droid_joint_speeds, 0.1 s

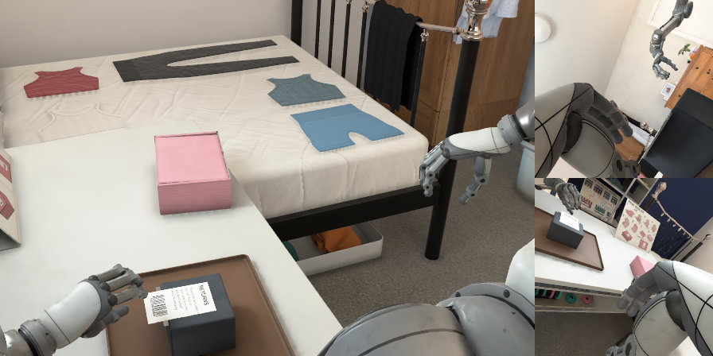R joints 43 70 -46 118 80 -42 -3, 626 -229 973, 12 17 -98, 56 80 21, 50, tips 13 18 134, 25 84 136, 6 83 135, -11 85 131. L joints 19 42 6 67 133 -79 -109, 642 372 883, 56 -67 -48, 5 61 -79, 30, tips 15 -27 135, 25 -74 135, 6 -74 135, -11 -74 131. Torso joints 734. Base. Camera -156 447 1578, 80 -32 -51, -37 -93 1

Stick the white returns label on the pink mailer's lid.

[0.01, -0.01, 0.00, -0.02, 0.01, 0.00, -0.02, 0.53, 0.000, 0.000, 0.000, 0.000, 0.000, 0.000, 0.000, 0.000, 0.000, 0.000, 0.000, 0.000, 0.02, 0.00, 0.00, -0.04, -0.01, -0.02, -0.01, 0.70, 0.000, 0.000, 0.000, 0.000, 0.000, 0.000, 0.000, 0.000, 0.000, 0.000, 0.000, 0.000, 0.000, 0.000, 0.000, 0.00]
